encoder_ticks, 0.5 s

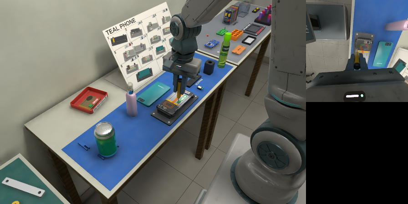R joints 16 11 -9 130 3 40 -122, 390 -144 855, 0 0 -100, 99 11 0, 14. Torso joints 406. Base. Camera 120 431 1359, 41 -62 -67, -84 -55 0
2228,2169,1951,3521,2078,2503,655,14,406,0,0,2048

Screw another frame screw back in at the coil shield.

2260,2177,1986,3524,2068,2494,433,0,406,0,0,2048
